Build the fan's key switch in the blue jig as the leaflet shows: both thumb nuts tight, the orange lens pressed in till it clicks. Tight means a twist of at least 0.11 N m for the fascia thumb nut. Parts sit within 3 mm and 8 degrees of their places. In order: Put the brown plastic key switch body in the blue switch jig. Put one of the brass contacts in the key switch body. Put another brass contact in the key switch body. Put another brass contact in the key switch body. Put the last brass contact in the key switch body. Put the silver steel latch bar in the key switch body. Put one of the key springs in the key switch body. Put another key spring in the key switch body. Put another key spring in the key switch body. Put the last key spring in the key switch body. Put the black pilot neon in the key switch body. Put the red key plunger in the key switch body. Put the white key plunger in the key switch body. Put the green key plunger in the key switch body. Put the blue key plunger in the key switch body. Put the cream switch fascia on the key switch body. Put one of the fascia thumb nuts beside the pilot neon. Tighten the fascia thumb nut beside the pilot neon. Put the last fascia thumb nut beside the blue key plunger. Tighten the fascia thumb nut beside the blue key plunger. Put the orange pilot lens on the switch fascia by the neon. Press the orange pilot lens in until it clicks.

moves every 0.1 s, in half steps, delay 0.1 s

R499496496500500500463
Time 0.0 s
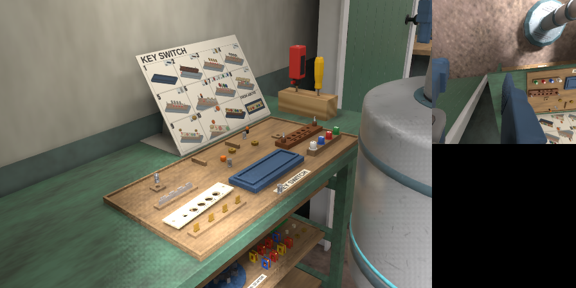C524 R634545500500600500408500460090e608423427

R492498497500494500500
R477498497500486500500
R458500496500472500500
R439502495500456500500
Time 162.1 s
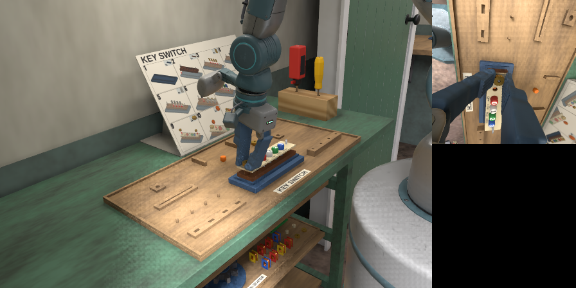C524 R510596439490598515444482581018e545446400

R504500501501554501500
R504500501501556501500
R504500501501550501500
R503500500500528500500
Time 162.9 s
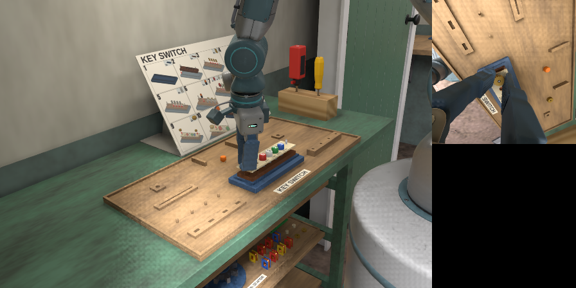C524 R512596439498598519488481597018e543447398

hold
hold
hold
R501496499500480500500
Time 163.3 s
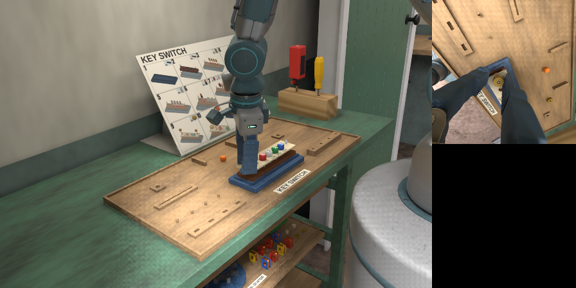C524 R511596439498598519488481597029e543447398

R497496500499454499500
R496496501499438499500
R494496500500436500500
R497496497500438500500
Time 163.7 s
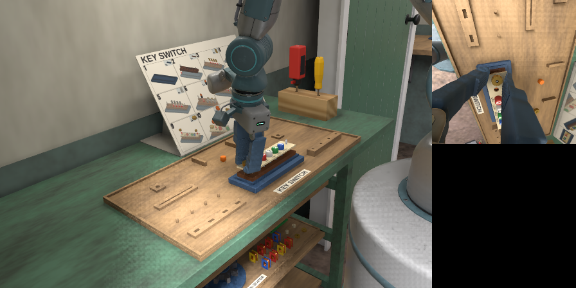C524 R510596440493598516456482588029e544446399

R497498494500438500500
R497498494499438501500
R499498493499436501500
R497498491500434500500
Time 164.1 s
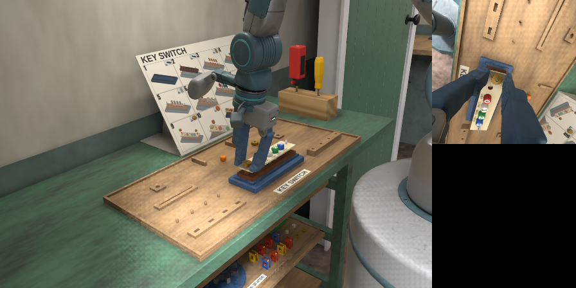C524 R509596439486598511422483560029e546446401

R497498491500432500500
R499498490499420499500
R500498489499408499500
R502498487499398501500
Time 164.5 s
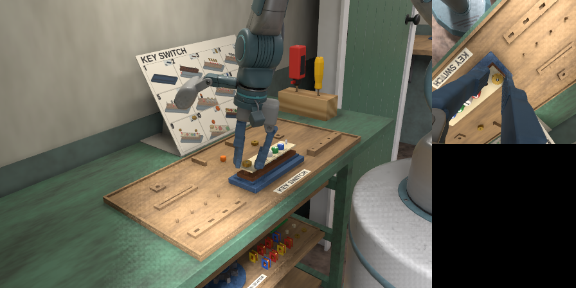C524 R508596437483599502402483509029e547447402

R505498485499392501500
R506496486497390500500
R509498486499390499500
R510498490499390499500
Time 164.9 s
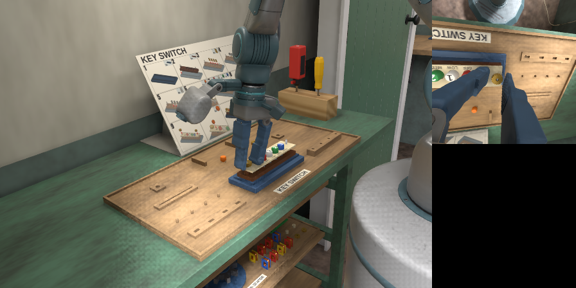C524 R509595434487599489425483436029e547448405

R514498492499390499500
R514498495499390499500
R516498496499390499500
R516498499499390499500
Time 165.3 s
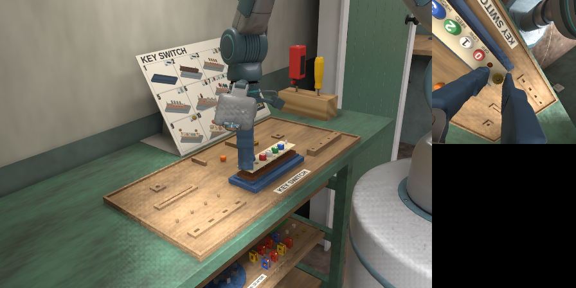C524 R511595433500599483496483402029e544450406

R514498503499390499500
R513498504499392499500
R513498507500392500500
R511498509500390500500
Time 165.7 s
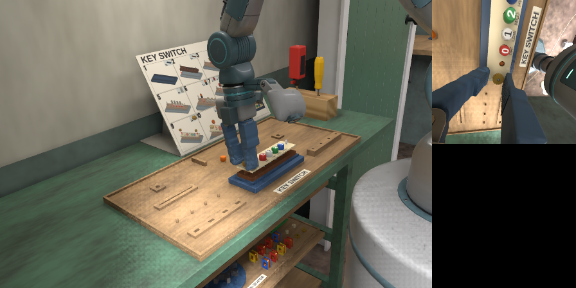C524 R514596434513598487569482430029e541451405

R508498509501390499500
R505498511501392499500
R503496511501392499500
R500496514500390500500
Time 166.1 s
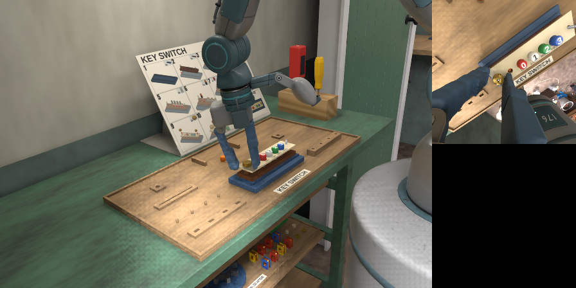C524 R515596436518598501598482502029e539451402

R498496513500390500500
R497498508501406501500
R494500503501428501500
R494500500501456501500
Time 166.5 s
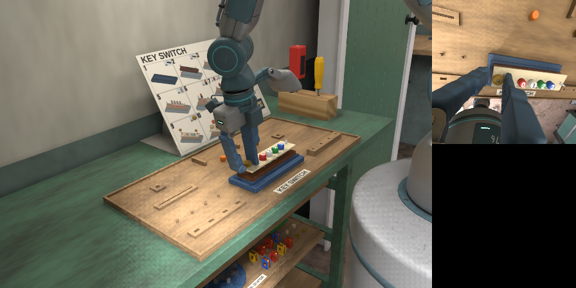C524 R514596439513598512571482568029e540449400

R499500499500482500500
hold
hold
R503498497501502501479
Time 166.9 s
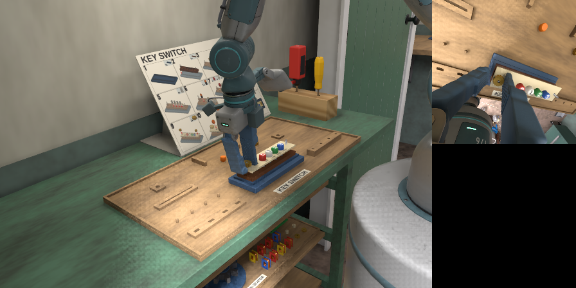C524 R514596439511598514560482578029e540449399

hold
hold
R501498499500500500500
hold
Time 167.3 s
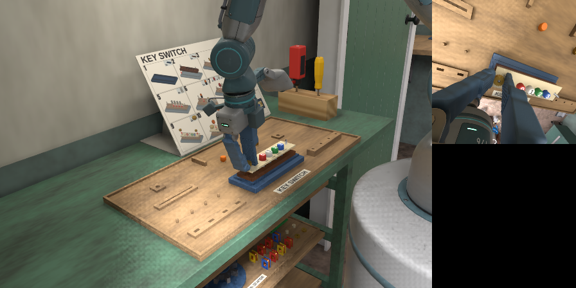C524 R514596439511598515561482577018e540448399

R503498497500526500500
R506498494500566500500
R507498493500594500500
R506498489500606500500
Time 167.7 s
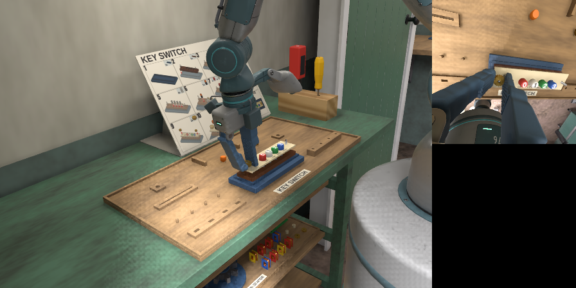C524 R514596438515598511582482555018e539449400

R504498487500610500500
R502498487500610500500
R500498489500610500500
R497498489501610501500
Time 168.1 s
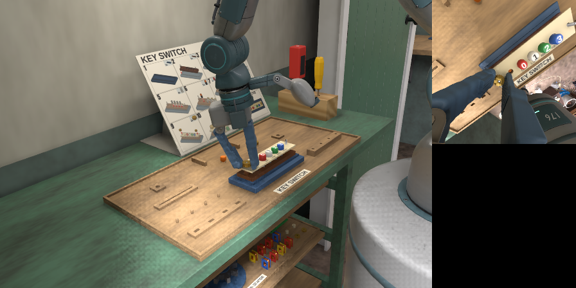C524 R515596436518598496596482478018e539451403

R496498490501610501500
R493498490500608500500
R490498493500608500500
R490498496500610500500
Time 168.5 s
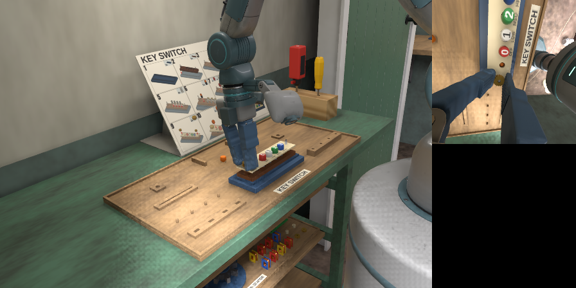C524 R513596434510598485549482415018e541452406

R490498498501610501500
R489498500501608501500
R489498503501608501500
R490498504501610501500
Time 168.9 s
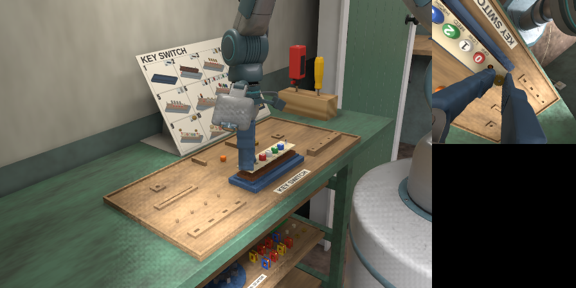C524 R511596433496598483471482406018e544451407

R493498507503610500500
R494498508503608500500
R496498510501608501500
R497498511501610501500
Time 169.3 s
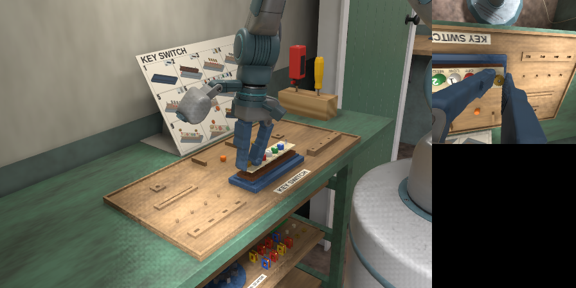C524 R509596435485599492412483457018e547449406

R500498511501602501500
R501498510501592501500
R503498509501584501500
R503498509501574501500
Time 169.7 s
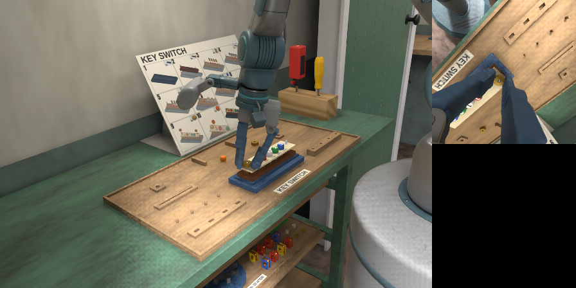C524 R509596437483599504405483528018e547447403

R503498506501564501500
R503498506501558501500
R504498504501558501500
R504498504501558501500
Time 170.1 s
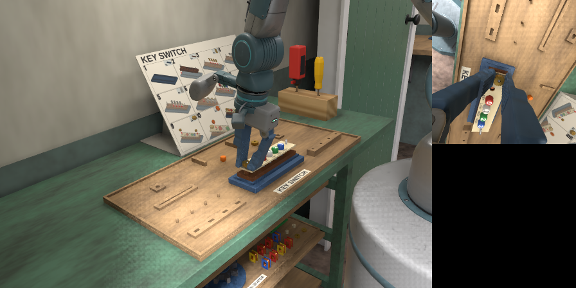C524 R510596438488599512429483569018e546447401

R504498501501558501500
R504498501501558501500
R504498501500558500500
R507498502501556499500
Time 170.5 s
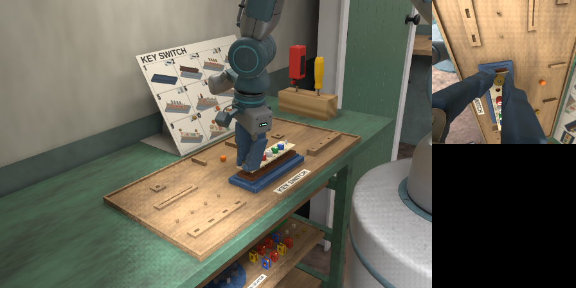C524 R511596439494598516465482592018e544447399

R506498500501540499500
R503498500501518501500
R500498500500504500500
hold
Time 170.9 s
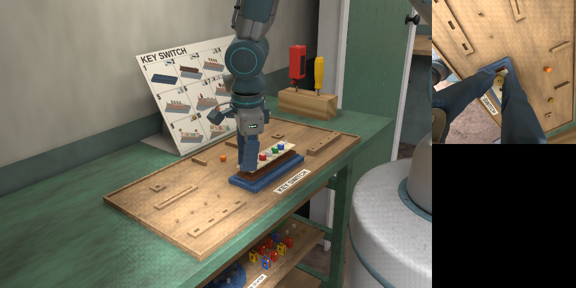C524 R512596439498598518489482598018e543447399

hold
R500498500503498500511
hold
R500498500500498500500
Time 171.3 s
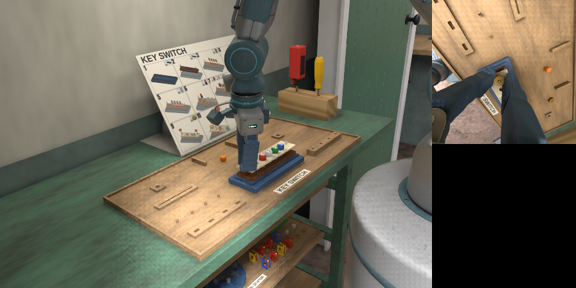C524 R512596439498598518489482598018e543447399

hold
hold
R501498499500482500500
R497496500500452500500
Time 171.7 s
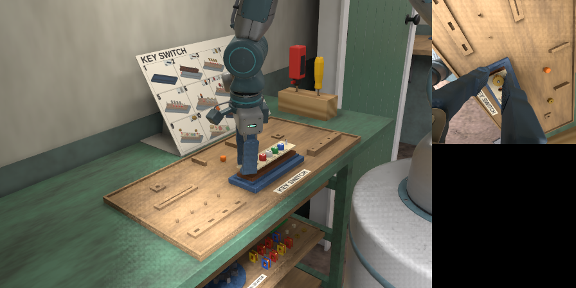C524 R511596439498598518487482598029e543447399

R496494501501434499500
R497494500501432501500
R497496497500436500500
R496498496500438500500
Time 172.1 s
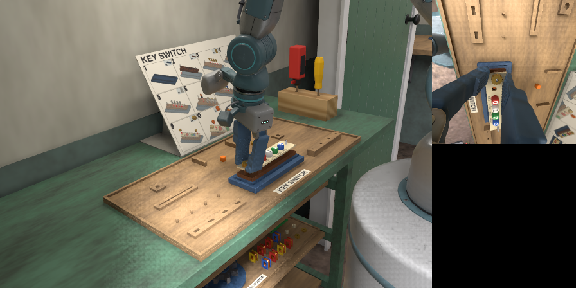C524 R510595439490598515445482582029e545446399

R496500493500438500500
R497498491500436500500
R500498492500434500500
R499498493499430501500
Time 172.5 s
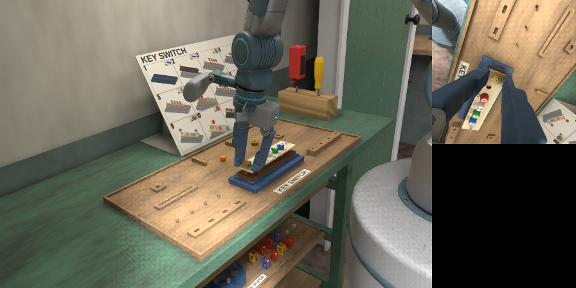C524 R509596438485599509414483548029e546446401

R499498490497420500500
R499496487500408500500
R502496484500398500500
R505498485497392500500
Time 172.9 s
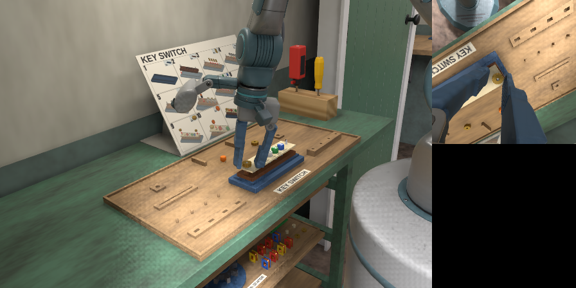C524 R508596436483599499402483489029e547447403

R506498489497390500500
R509498489497390500500
R512498489499390499500
R514498492500390500500
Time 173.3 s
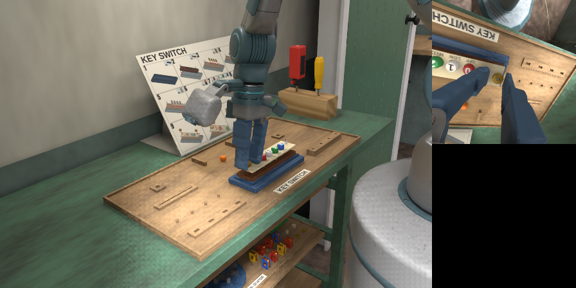C524 R510595433490598486441483421029e546449406

R514498495500390500500
R514498497499390499500
R516500499499390499500
R514498503499390499500
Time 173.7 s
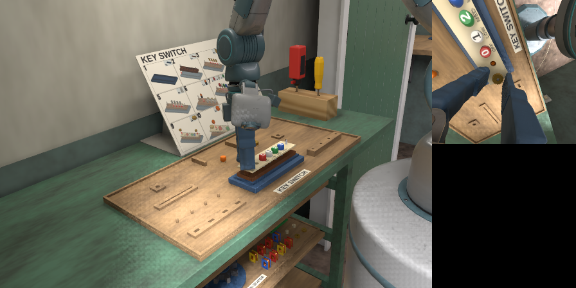C524 R512596433503598483518483403029e543450406

R513498504500390497500
R513498507501392499500
R511498509500392500500
R508496511500390500500
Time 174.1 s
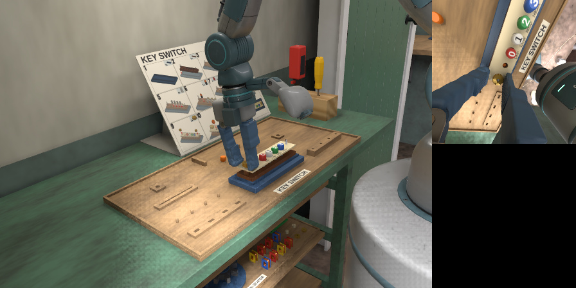C524 R515596434515598491583482447029e540451405

R505496511501390499500
R503496511501390499500
R498498513500392500500
R497498511500392500500
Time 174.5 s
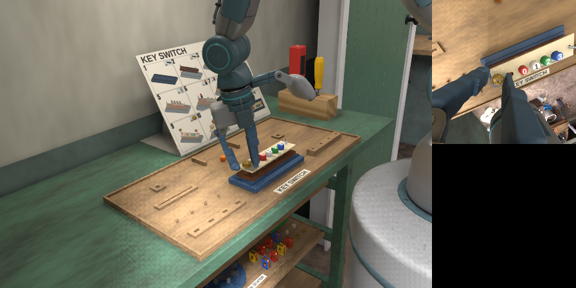C524 R515595437518598505595482525029e539450401

R496498507501408501500
R496500501501430501500
R497500500501458501500
hold
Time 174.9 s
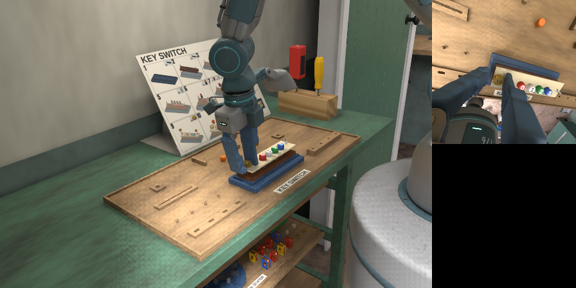C524 R514596438512598514563482576029e540449399

R500498500
hold
R501498499500500500479
hold
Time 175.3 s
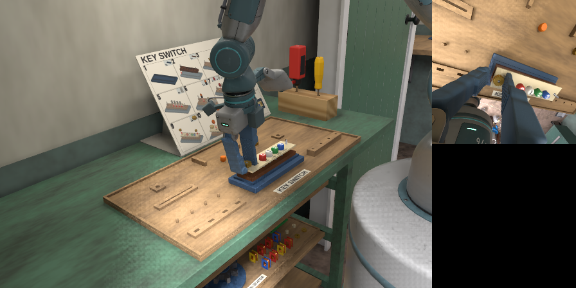C524 R514596439511598514561482577029e540448399

hold
hold
hold
hold
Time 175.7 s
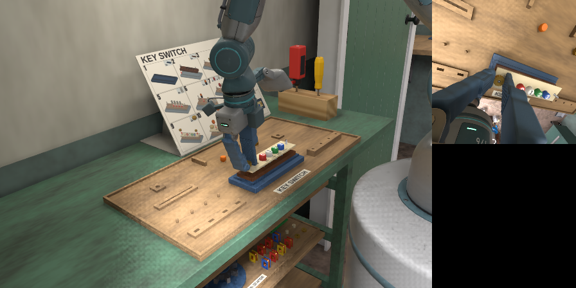C524 R514596439511598514560482578018e540448399

R504498499500502500500
R506498497500530500500
R507498493500570500500
R506498492500596500500
R506498489500606500500
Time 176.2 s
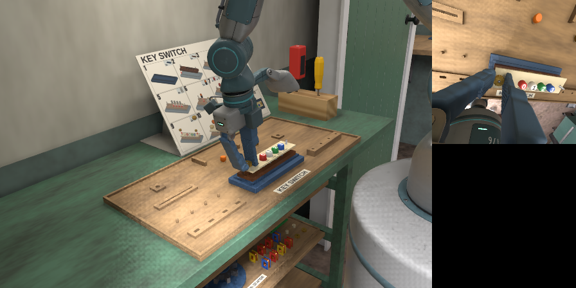C524 R514596438514598511578482560018e539449400

R503498489501610501500
R502498487501610501500
R499498487500608500500
R496498487500610500500
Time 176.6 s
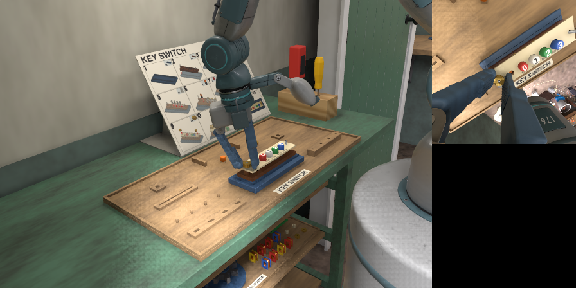C524 R515596436518598498597482486018e539451403

R493500490500610500500
R492500491501610501500
R490500493501608501500
R487500496501608501500
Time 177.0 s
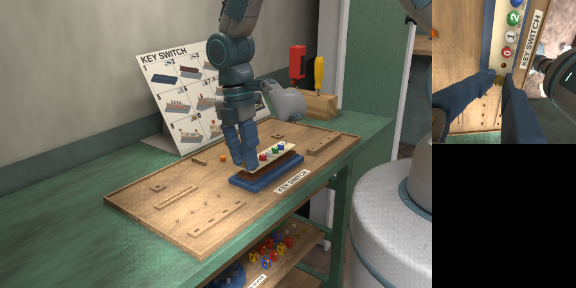C524 R514596434511598486556482419018e541452406

R487498498501610501500
R487498501501610501500
R489498503501610501500
R489498505501608501500
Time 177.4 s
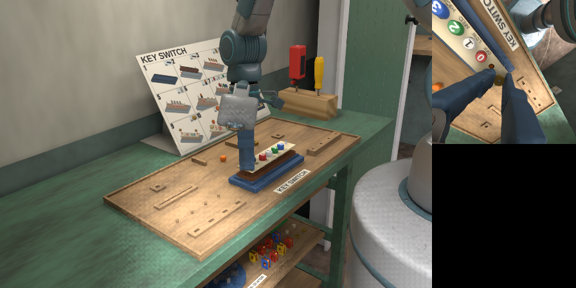C524 R512596433498598482479482404018e544451407

R490498507503608500500
R493498510503610500500
R494498511504610501500
R498498513504608501500
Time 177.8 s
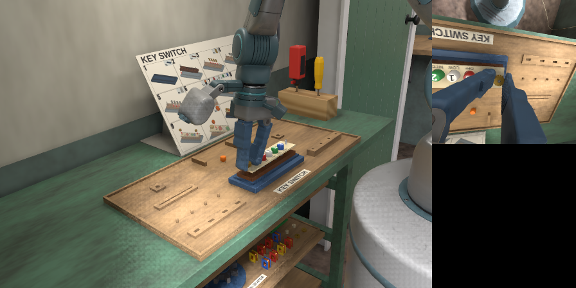C524 R510596434486599490415483450018e547449406

R500498511503600500500
R503498511503592500500
R501498510503584500500
R503498509503572503500
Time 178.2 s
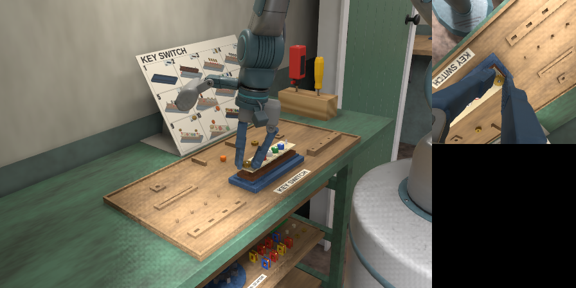C524 R509596437484599503404483522018e547447403

R504498507503562503500
R504498507501560501500
R503498506501558501500
R504498504501558501500
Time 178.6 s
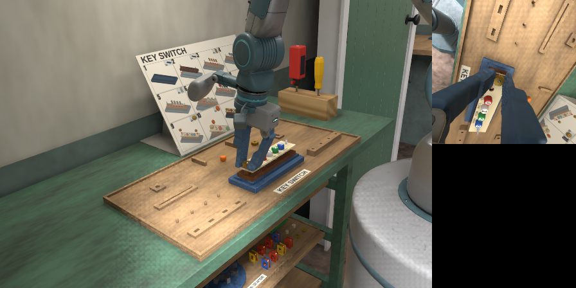C524 R510596438487599511426483566018e546446401

R506498503501558501500
R506498503500558500500
R506498503500558500500
R507498502501556501500
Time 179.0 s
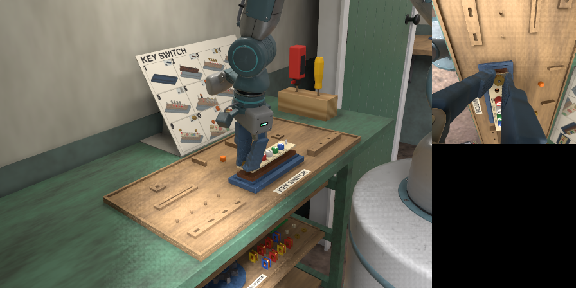C524 R511596439493598516461483591018e544447399

R506498500501538501500
R503498500500516500500
hold
hold
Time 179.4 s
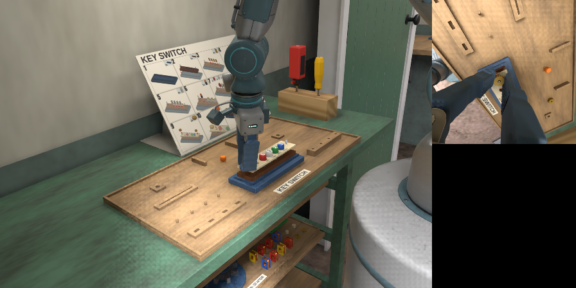C524 R512596439498598518489482598018e543447399

R501498499500498500511
hold
hold
hold
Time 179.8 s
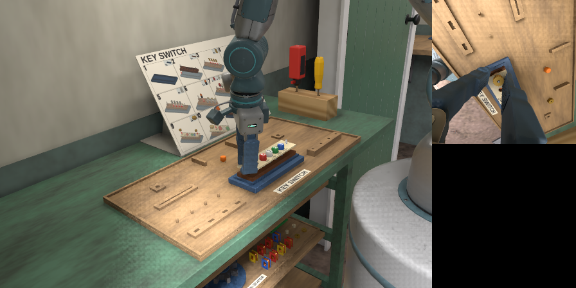C524 R511596439498598517488482598029e543447399

R501498499501492501500
R497496500501466501500
R496496501500442500500
R496496501500434500500
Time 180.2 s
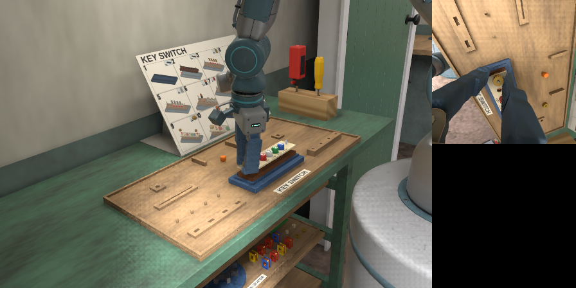C524 R511596439495598517472482594029e543447399

R496496499500436500500
R497498494500438500500
R497498494500438500500
R497498494500436500500
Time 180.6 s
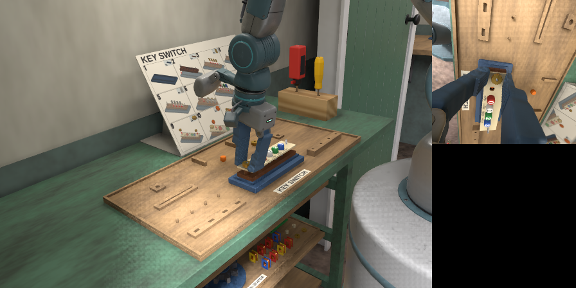C524 R509596439488599513432483571029e545446400

R497498491500434500500
R497498491500434500500
R499498490500430500500
R500498489499416501500
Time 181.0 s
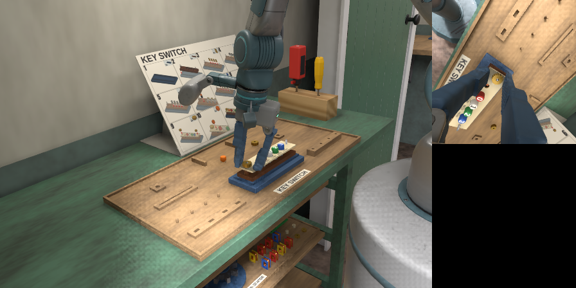C524 R509596437484599506407483531029e546447402

R502496487497402500500
R502496487497394500500
R503498486499390501500
R509498486500388500500
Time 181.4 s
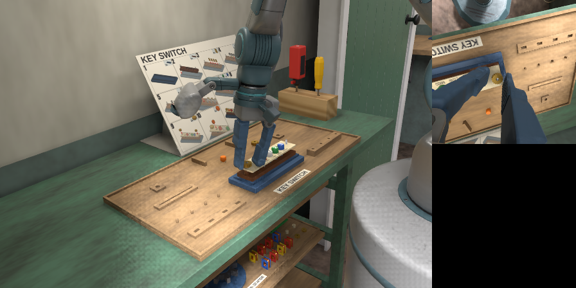C524 R508596435484599493409483461029e547448404

R512498489499386499500
R513498490499388499500
R513498493499388499500
R514498495499388499500
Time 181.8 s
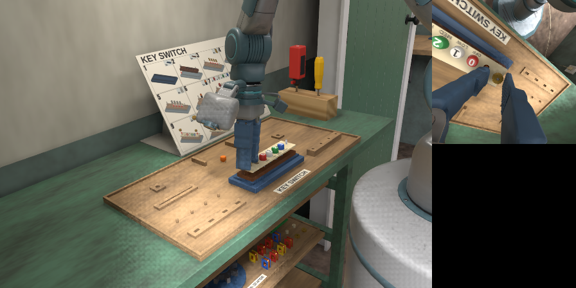C524 R511596433495599484468483407029e545450406

R516498499499388499500
R516498502499390499500
R514498503499394499500
R510500504500412500500
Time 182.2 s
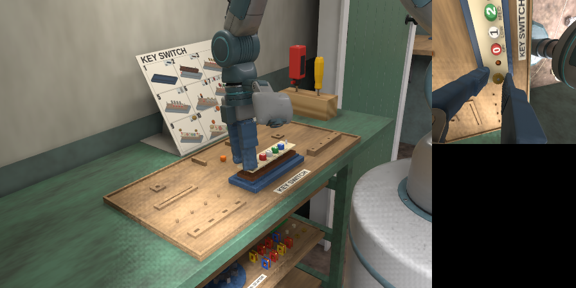C524 R513596433509598485548482414029e542451406

R504502507501436499500
R501500504501466499500
hold
R501498501500500500500
